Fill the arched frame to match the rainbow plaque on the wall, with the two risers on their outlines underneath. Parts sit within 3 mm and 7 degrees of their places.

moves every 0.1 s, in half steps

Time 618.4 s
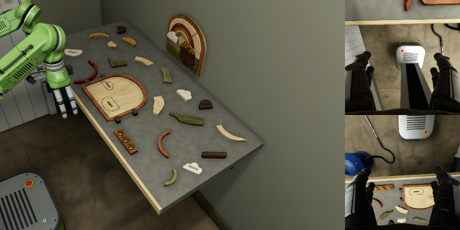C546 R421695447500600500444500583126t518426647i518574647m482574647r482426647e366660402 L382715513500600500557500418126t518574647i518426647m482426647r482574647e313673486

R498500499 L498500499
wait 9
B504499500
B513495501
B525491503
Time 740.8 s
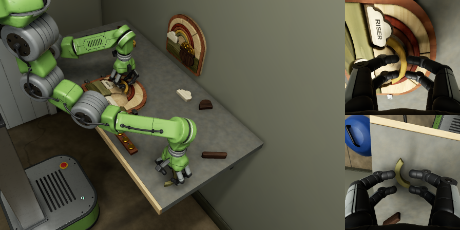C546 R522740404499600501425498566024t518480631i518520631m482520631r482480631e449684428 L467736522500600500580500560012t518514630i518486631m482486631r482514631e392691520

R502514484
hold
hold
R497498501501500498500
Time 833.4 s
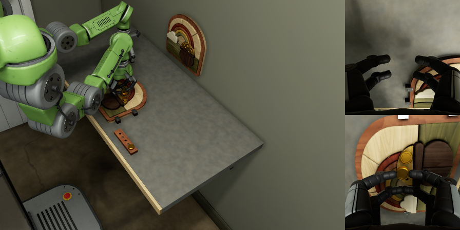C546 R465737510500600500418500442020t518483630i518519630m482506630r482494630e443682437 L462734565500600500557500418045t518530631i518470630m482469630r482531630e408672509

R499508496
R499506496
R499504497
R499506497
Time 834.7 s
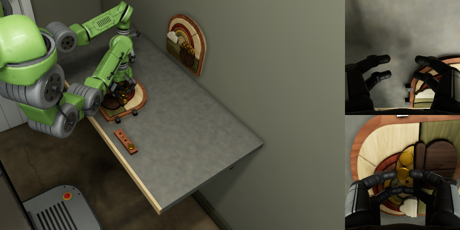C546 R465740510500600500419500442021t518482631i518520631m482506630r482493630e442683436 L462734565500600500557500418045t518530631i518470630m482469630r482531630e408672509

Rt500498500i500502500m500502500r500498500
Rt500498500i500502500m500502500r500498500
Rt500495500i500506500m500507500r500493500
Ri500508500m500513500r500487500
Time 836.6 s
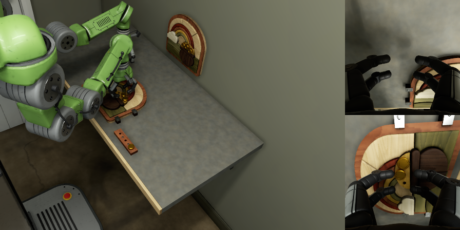C546 R466736505500600500419500442034t519477631i518528631m482523630r482477630e442684432 L462734565500600500557500418045t518530631i518470630m482469630r482531630e408672509

R519500409500498500500i500495500
R523500392i500497500
R523500385
R523500385
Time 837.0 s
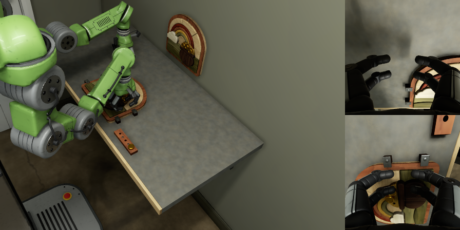C546 R471736484500600501419500441030t519477631i518523631m482523630r482477630e439689414 L462734565500600500557500418045t518530631i518470630m482469630r482531630e408672509

R523500385498498499500
R523500385
R523500385
R523500387
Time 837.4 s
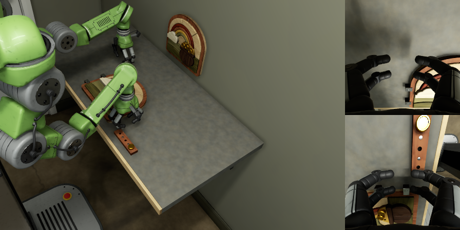C546 R476736460500600501419501441030t519477631i518523631m482523630r482477630e433690397 L462734565500600500557500418045t518530631i518470630m482469630r482531630e408672509

R521500399
R517502417e472482465 Le502502501
R512512443498498499500
R508518465
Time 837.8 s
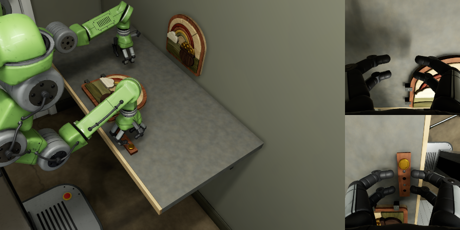C546 R480737442500600501420500440030t519477631i518523631m482523630r482477630e426688387 L462733564500600500557500418045t518530631i518470630m482469630r482531630e408673509

R504514482
hold
hold
hold
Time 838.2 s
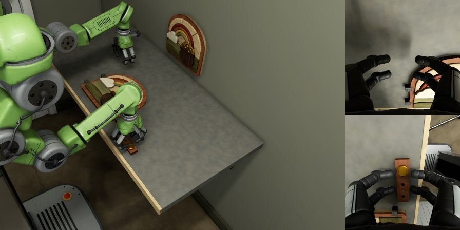C546 R481739440500600500420500440030t519477631i518523631m482523630r482477630e425689387 L462734565500600500557500418045t518530631i518470630m482469630r482531630e408673509

R496504499
R496510501
R497514503
R497514501
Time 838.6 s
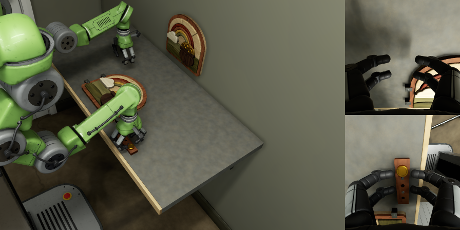C546 R480741440500600500420500440030t519477631i518523631m482523630r482477630e425690387 L462734565500600500557500418045t518530631i518470630m482469630r482531630e408673509

R498514499
R498512499500500500500
R498508499
R498506499
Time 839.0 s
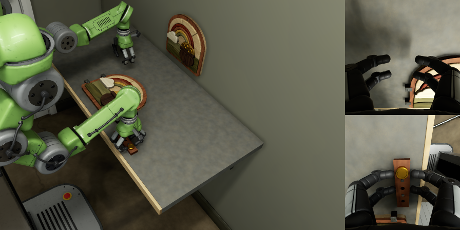C546 R480744440500600500420500440030t519477631i518523631m482523630r482477630e425691387 L462734565500600500557500418045t518530631i518470630m482469630r482531630e408673509

hold
hold
Rt500502500i500497500m500497500r500503500
Rt500504500i500495500m500495500r500505500
Ri500495500
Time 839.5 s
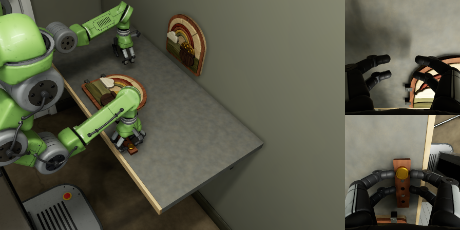C546 R480744441500600500420500440026t519479631i518521631m482521630r482479630e425691387 L462734565500600500557500418045t518530631i518470630m482469630r482531630e408673509

Rt500504500i500495500m500495500r500505500
Rt500498500i500499500m500495500r500505500
Rm500495500r500505500
Ri500500499m500495500r500505500
